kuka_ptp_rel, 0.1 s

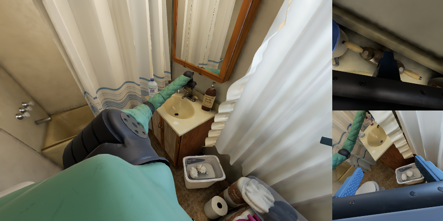R joints 43 35 -26 132 -98 78 19, 613 -52 1211, 22 82 -53, 83 -44 -33, 110. L joints 31 47 -6 71 -138 71 3, 885 785 897, 53 14 -84, 25 -97 0, 0. Torso joints 727. Camera 102 72 1495, 41 63 -66, 84 -54 0

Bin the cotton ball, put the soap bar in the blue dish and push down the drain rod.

L: PTP_REL {A1 0.01, A2 -0.05, A3 -0.05, A4 -0.22, A5 0.01, A6 -0.19, A7 -0.11}
L: GRIP(0.3)
